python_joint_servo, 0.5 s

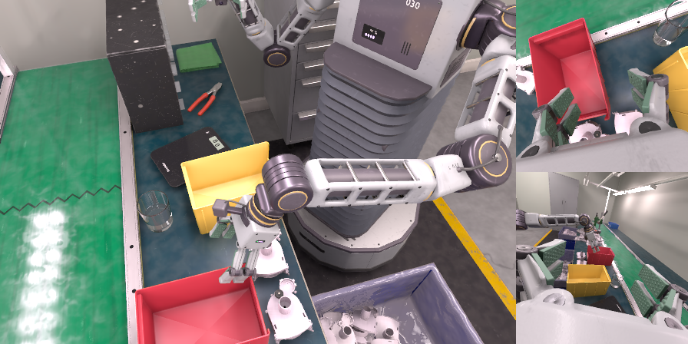R joints 3 25 42 140 -86 83 -18, 436 -314 403, 69 71 -14, 71 -70 -6, 112. L joints 70 21 -56 64 -121 74 3, 807 97 180, 43 -26 -87, -51 -86 0, 90. Torso joints 286. Camera 1002 381 860, -45 -44 -77, -70 72 -1
right.servo_j([0.048, 0.429, 0.738, 2.443, -1.503, 1.452, -0.315])
right.gripper.move(0.112)
left.servo_j([1.222, 0.359, -0.979, 1.120, -2.109, 1.288, 0.060])
left.gripper.move(0.090)
torso.move(0.286)

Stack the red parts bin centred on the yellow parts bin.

right.servo_j([0.048, 0.428, 0.739, 2.443, -1.502, 1.452, -0.316])
left.servo_j([1.235, 0.287, -0.993, 0.968, -2.115, 1.228, 0.006])
